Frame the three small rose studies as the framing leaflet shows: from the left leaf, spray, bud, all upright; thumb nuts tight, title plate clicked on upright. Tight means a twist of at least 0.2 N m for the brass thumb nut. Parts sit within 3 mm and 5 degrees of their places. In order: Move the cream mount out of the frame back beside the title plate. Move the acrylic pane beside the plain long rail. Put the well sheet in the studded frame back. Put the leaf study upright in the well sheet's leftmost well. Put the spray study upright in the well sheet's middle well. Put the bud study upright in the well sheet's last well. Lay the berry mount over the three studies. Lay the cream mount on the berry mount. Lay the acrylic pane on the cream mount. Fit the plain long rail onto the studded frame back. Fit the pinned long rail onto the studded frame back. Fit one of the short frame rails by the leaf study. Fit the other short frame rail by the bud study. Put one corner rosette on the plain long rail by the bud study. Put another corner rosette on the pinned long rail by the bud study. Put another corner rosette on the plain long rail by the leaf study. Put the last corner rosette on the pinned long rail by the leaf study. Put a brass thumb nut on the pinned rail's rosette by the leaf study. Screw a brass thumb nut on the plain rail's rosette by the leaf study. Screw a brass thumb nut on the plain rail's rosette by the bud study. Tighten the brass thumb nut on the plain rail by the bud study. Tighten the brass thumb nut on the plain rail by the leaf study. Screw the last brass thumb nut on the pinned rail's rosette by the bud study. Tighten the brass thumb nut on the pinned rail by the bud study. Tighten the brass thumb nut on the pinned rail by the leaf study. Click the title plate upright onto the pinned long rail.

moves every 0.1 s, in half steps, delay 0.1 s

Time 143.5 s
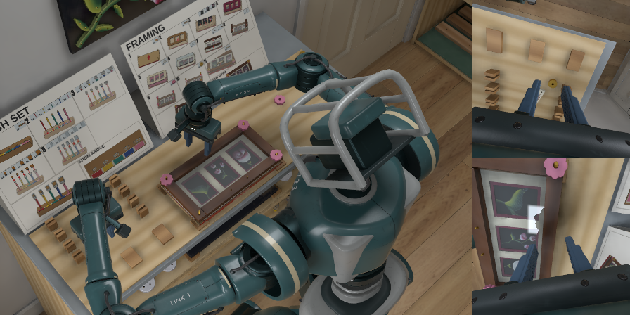C557 R488879509499600499414500550046e561831536 L431871431500600500426500433035e453822359

R574502573500508500500e579506547
R573502572499506499500e581500541
R573500572499506499500
R573500572500508497500
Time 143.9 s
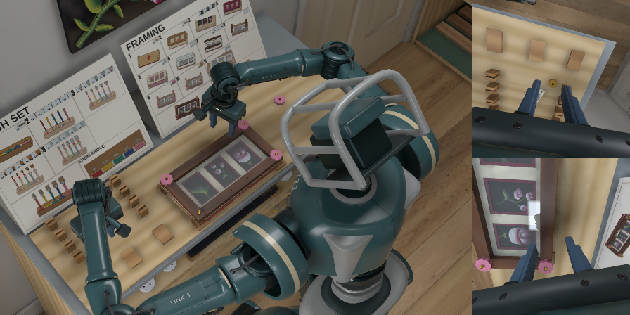C557 R504879524499600498416500555046e579832545 L431871431500600500426500433035e453822359

R573500572500508497500
R573500572500506500500
R574500573500506500500
R576500571500508497500
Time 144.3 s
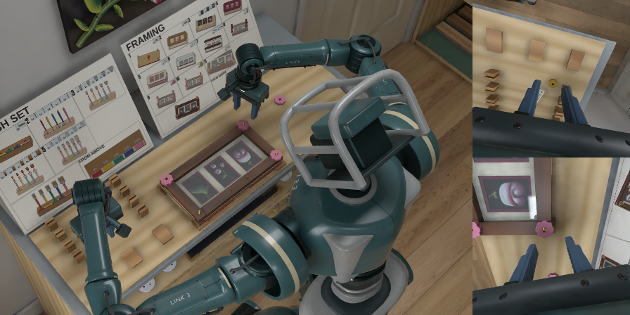C557 R520879540499600499419500559046e597831550 L431871431500600500426500433035e453822359

R574500570500508497500
R573500572500508500500
R565510565500506500500
R554528554500504500500
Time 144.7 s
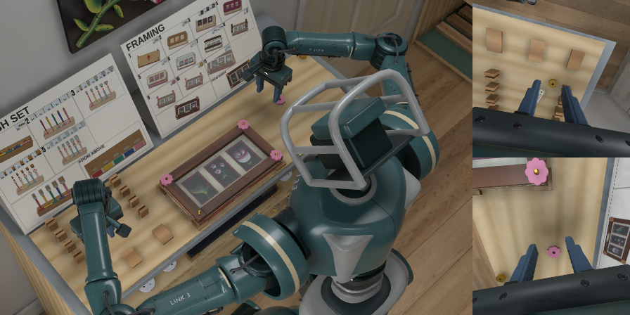C557 R536879555499600499423500564046e612831550 L431871431500600500426500433035e453822359

R537548536501504499500
R518562516
R504550504500500500500
R500524500
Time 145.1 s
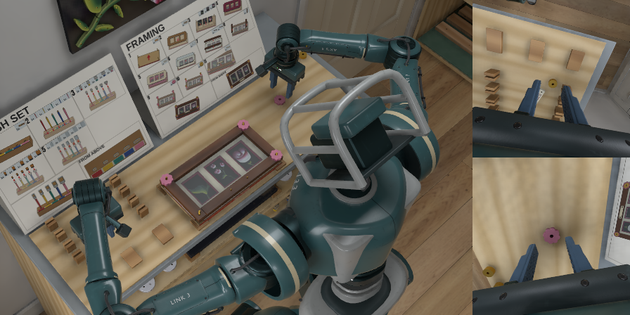C557 R542889561500600499424501565046e616834549 L431871431500600500426500433035e453822359

R500506500
hold
hold
R500518500
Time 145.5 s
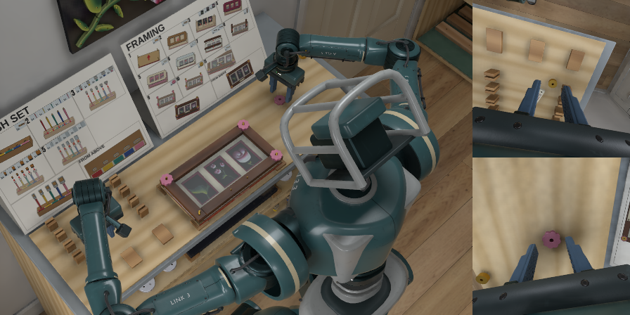C557 R542891562499600499424500565046e616835549 L431871431500600500426500433035e453822359

R500534500
R500534500
R500520500
R499508501
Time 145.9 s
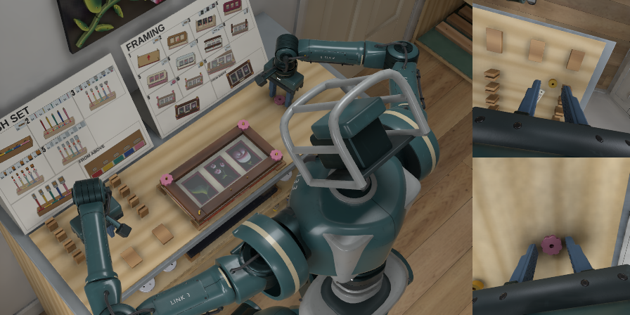C557 R542897562499600499424500565046e616837549 L431871431500600500426500433035e453822359

hold
hold
R500502500501500499473
hold
R500502500500500500500
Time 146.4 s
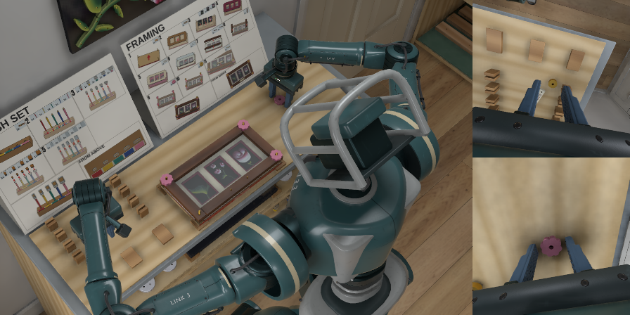C557 R542897562500600500424500565041e616837549 L431871431500600500426500433035e453822359

hold
hold
hold
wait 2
R500464500
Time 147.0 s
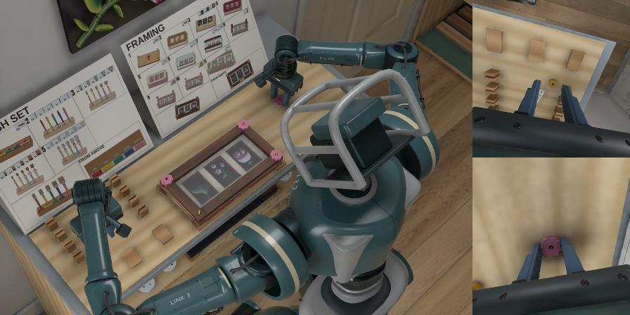C557 R542897562500600499424500565032e616837549 L431871431500600500426500433035e453822359

R500428497
R492410488
R483422468500498500500
R466450442500496500500
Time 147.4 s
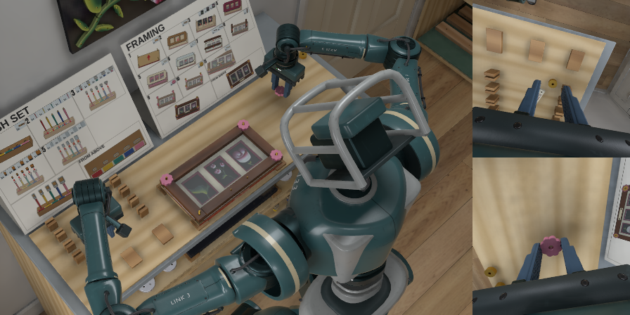C557 R541881558499600499424500565032e615832550 L431871431500600500426500433035e453822359

R455478419500494500500
R449494408500492500500e448496504
R447500406500492500500
R449502405500492500500
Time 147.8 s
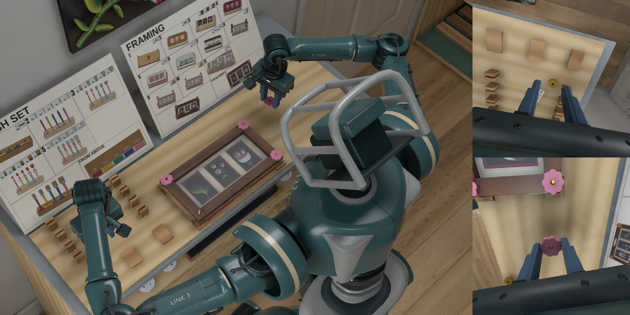C557 R530878540499600500421500561032e604831550 L431871431500600500426500433035e453822359

R449502405500492500500
R449502405500494500500
R447500406499494501500
R449500408499492501500
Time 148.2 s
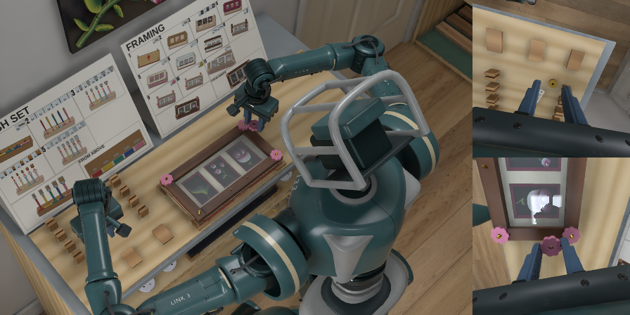C557 R519879519500600500418500557032e588832548 L431871431500600500426500433035e453822359

R449502408500492500500
R447502406500492500500
R447500406499492501500
R447500406499492501500
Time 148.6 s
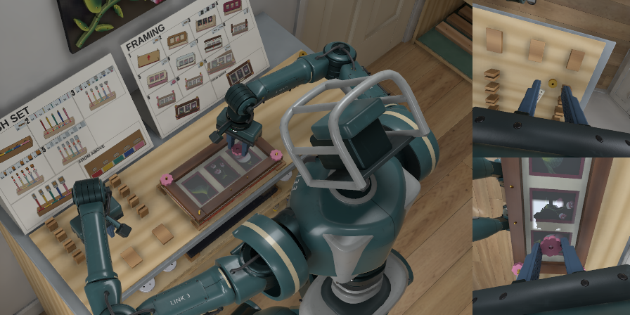C557 R508879499500600499414500551032e569833541 L430871431500600500426500433035e453822359

R447500406501494501500
R449500405501494501500
R449502405499492501500
R449504408499492501500
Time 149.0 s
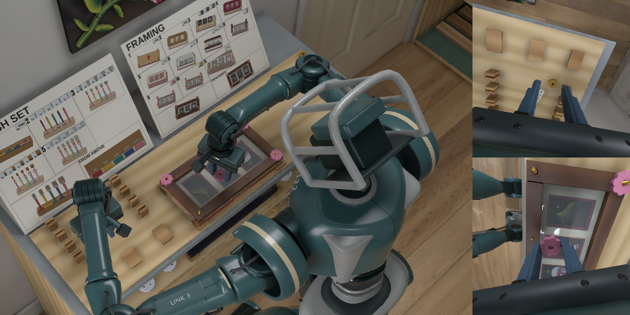C557 R497879478500600500412500547032e552833528 L431871431500600500426500433035e453822359

R450504409499494501500
R458510421
R466516439501498501500
R480514466
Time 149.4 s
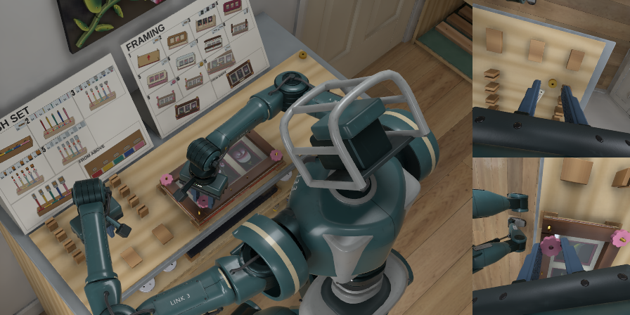C557 R487881462500600500410500544032e540833514 L431871431500600500426500433035e453822359

hold
hold
hold
hold
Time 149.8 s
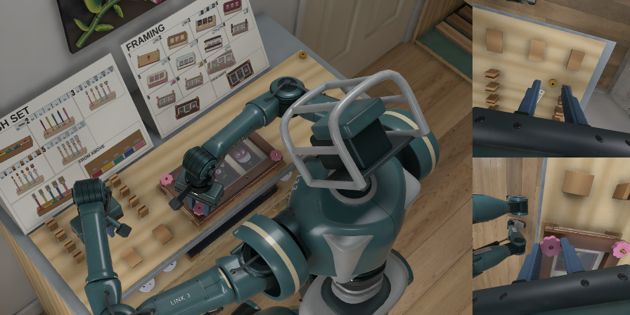C557 R486882460499600500410499544032e540833513 L431871431500600500426500433035e453822359

hold
R500504500497498500500
R499508499496496499500
R499512499
R499512499
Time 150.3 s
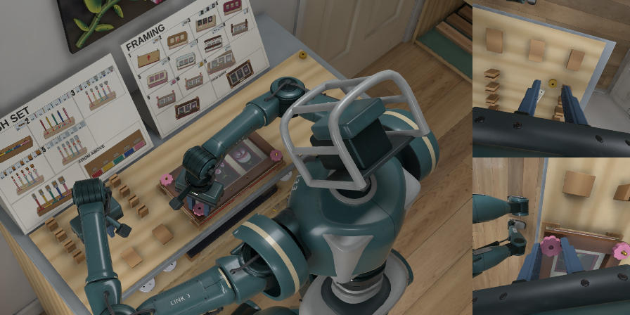C557 R486883460500600498409501542032e540834513 L431871431500600500426500433035e453822359

R500508500
hold
hold
hold
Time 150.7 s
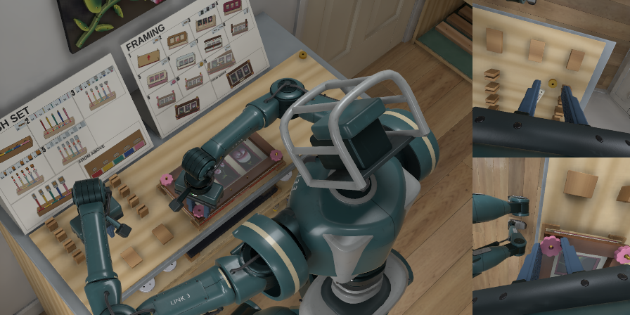C557 R486884460500600498409501542032e540835513 L431871431500600500426500433035e453822359

R500506500
R500514500
R500514500
R500510500
hold
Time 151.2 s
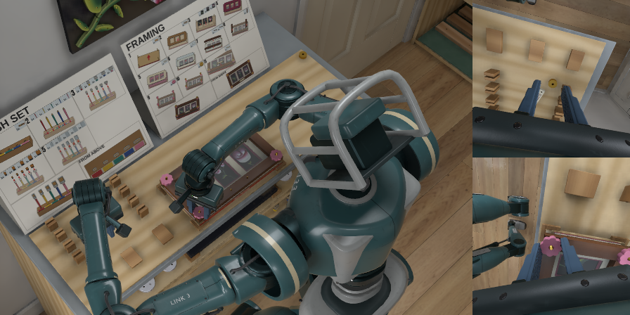C557 R486887460500600498409501542032e540836513 L431871431500600500426500433035e453822359

hold
hold
R500500500500500500510
hold
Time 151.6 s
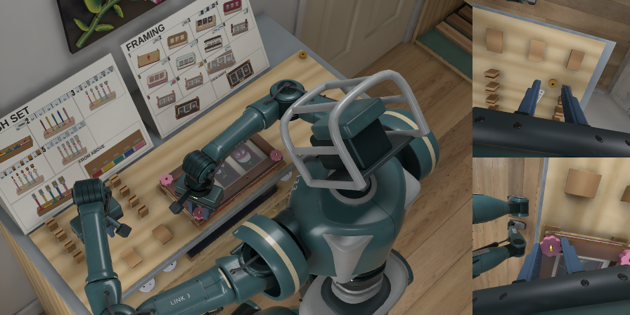C557 R486887460500600498409501542032e540836513 L431871431500600500426500433035e453822359

hold
hold
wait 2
R504482504500498500500
R509450511500496500500
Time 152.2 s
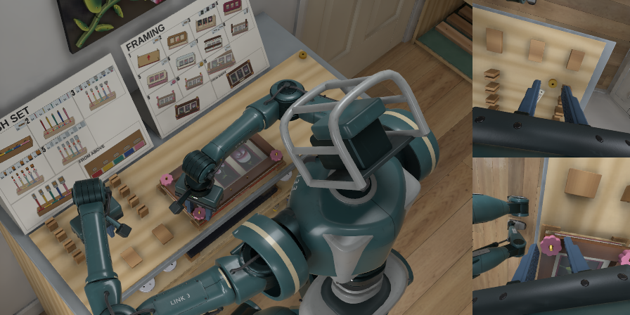C557 R486887460500600498409501542042e540835513 L431871431500600500426500433035e453822359

R524442533500488500500
R547464559500476500500
R560484576500468500500
R565492580500466500500
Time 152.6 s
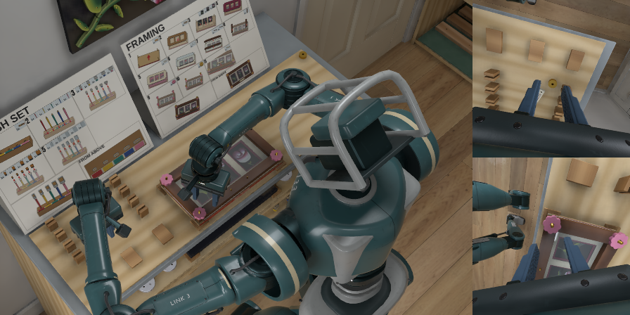C557 R494878469499600498405500530042e548831525 L431871431500600500426500433035e453822359

R565492580500466500500e574502570
R566492582500466497500e578504563
R566492582500466497500
R563492582501466499500
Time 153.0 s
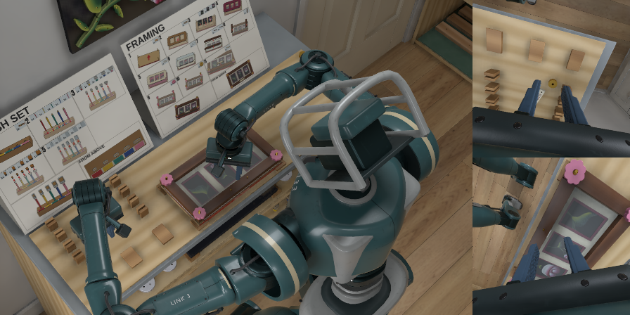C557 R508876486499600498400500506042e565831539 L430871431500600500426500433035e453822359

R565494580501466499500
R565492580501466499500
R566492582499466499500
R565492583499466499500
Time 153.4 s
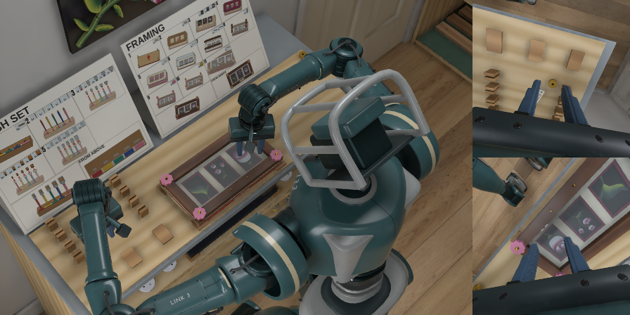C557 R522874504499600499402499480042e585830548 L431871431500600500426500433035e453822359

R565492580501466499500
R563492579501466499500
R563492582500468500500
R566492582500468500500
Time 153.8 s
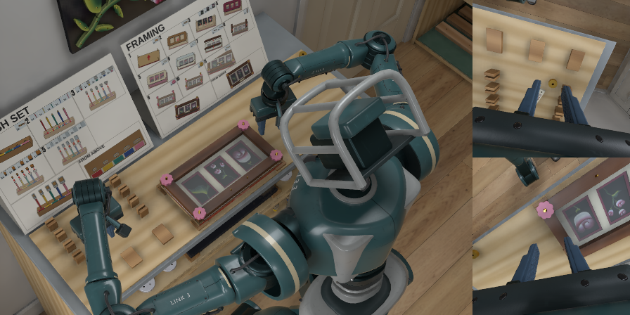C557 R535872522499600498410499456042e607829550 L431871431500600500426500433035e453822359

R565492580501466499500
R563492579501466499500
R548494563500474500500
R526496531500486500500
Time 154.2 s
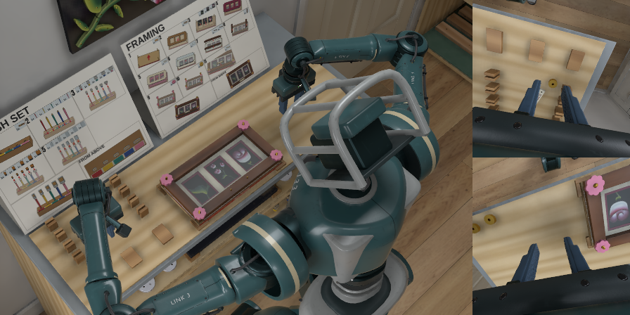C557 R549870539499600499423499436042e624828548 L431871431500600500426500433035e453822359

hold
hold
hold
hold
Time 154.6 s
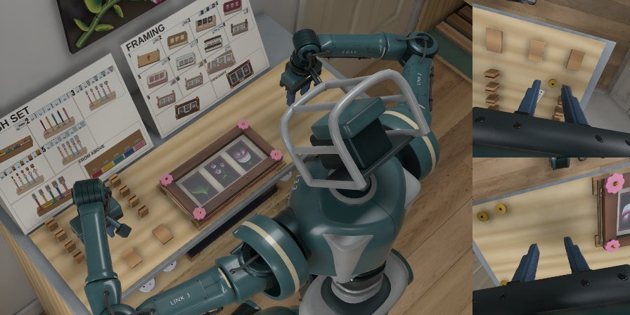C557 R551870541499600499426499433042e625827548 L430871431500600500426500433035e453822359

R529520504500500500496 L494512503500462500503
R560540508 L488524508500424500500
R576548512 L486528509499408499500
R574546511 L488526508500406500500
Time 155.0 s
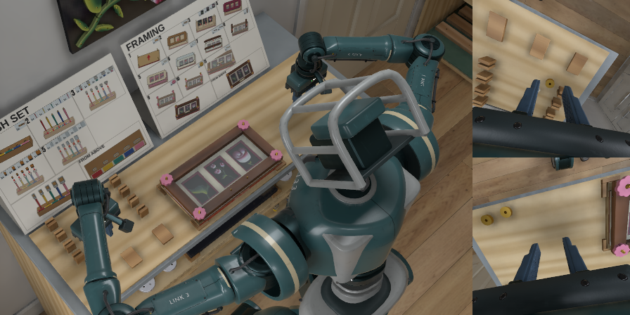C557 R559876542499600499425499433038e636828544 L429874432500600500454500411038e452823361

R573546509 L486528506500406500500
R574546511 L485528508500406500500
R574546511 L486528509500406500500
R568544511 L486526509500406500500e493500510
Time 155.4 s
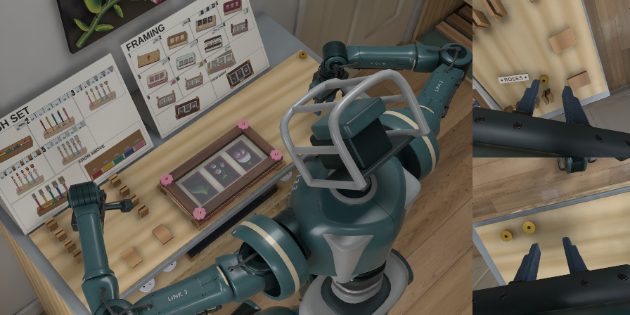C557 R575886544499600499425499433038e651827536 L426880434500600500522500403038e451824363

R543528504 L486526506500406500500
L485526508500406500500
R501500501 L486530509500406500500
L488526508500412500500
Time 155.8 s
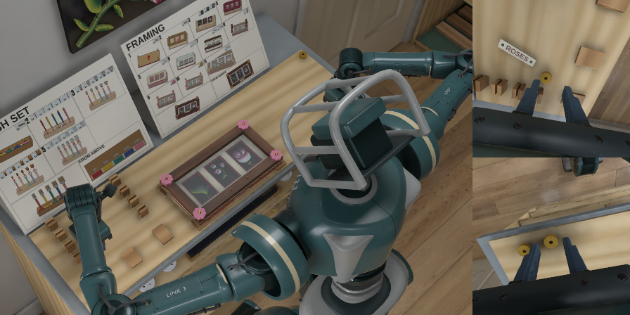C557 R583890545499600499426499433038e656825532 L423886436501600500580499440038e449825366

L493516505500446500500
L496504502501480501500
hold
hold
